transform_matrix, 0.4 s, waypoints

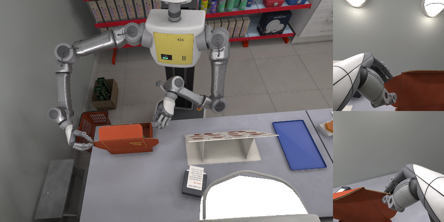R 678 -369 999, -5 84 -55, 100 6 0, 0, tips 17 44 133, 23 57 135, 5 57 134, -11 57 130. L 532 -43 1041, 52 -53 -67, -85 -38 -36, 35, tips 14 -25 134, 25 -76 136, 7 -77 135, -12 -77 131. Base. Camera 952 156 1886, -50 -15 -85, -17 98 -7
right matrix: -0.032 0.998 -0.048 0.678 0.545 0.057 0.837 -0.369 0.838 0.001 -0.546 0.999; gripper: 0.000; thumb: 0.017 0.044 0.133; index: 0.023 0.057 0.135; middle: 0.005 0.057 0.134; ring: -0.011 0.057 0.130
left matrix: 0.066 -0.851 0.522 0.532 -0.756 -0.384 -0.531 -0.043 0.652 -0.359 -0.668 1.041; gripper: 0.035; thumb: 0.014 -0.025 0.134; index: 0.025 -0.076 0.136; middle: 0.007 -0.077 0.135; ring: -0.012 -0.077 0.131
base: 0.000 0.000 0.000

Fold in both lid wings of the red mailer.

right matrix: -0.028 0.998 -0.047 0.678 0.547 0.055 0.835 -0.368 0.837 -0.002 -0.548 0.999; thumb: 0.016 0.076 0.117; index: 0.021 0.039 0.126; middle: 0.006 0.047 0.129; ring: -0.012 0.054 0.128
left matrix: 0.167 -0.911 0.377 0.572 -0.579 -0.400 -0.711 0.003 0.798 -0.100 -0.594 1.010; thumb: 0.015 -0.025 0.134; index: 0.025 -0.077 0.136; ring: -0.011 -0.077 0.131
